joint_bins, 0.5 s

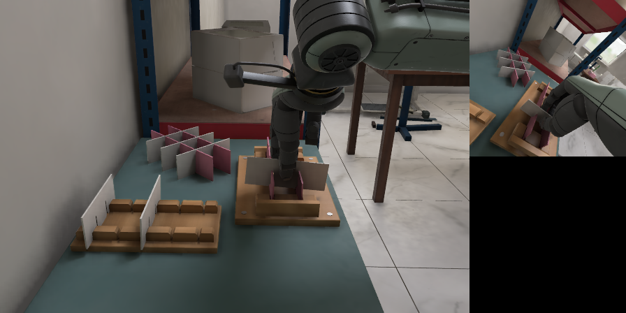R joints -16 11 84 -43 -102 98, 547 -17 888, 3 -11 -99, 4 -99 11, 9, tips 19 42 148, 31 71 150, 8 70 149, -14 49 75. Torso joints 792. Base. Camera 573 565 1147, 8 -92 -39, -100 -9 0

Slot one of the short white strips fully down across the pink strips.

128 128 135 127 123 123 20 128 128 128 128 128 128 128 128 128 128 128 129 128 128 128 128
